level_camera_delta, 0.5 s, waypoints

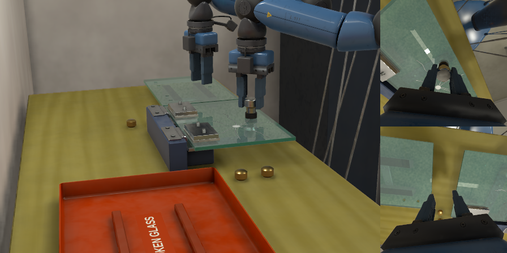R 20 338 1531, 0 100 0, 50 0 -87, 43. L 133 359 1342, 0 100 0, 88 0 -47, 32. Base. Camera 454, -1 30 96, 100 3 0

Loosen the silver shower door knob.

R500500500 L500499500500374500488 B500501500
